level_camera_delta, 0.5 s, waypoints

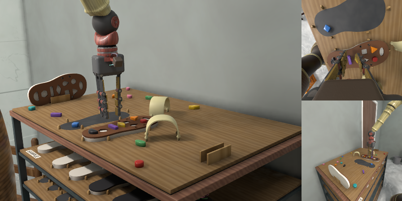R -137 291 1083, 0 100 1, 86 -1 51, 34. Base. Camera 369, -1 24 97, 100 3 0

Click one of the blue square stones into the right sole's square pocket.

R385507537499568500501 B500500500
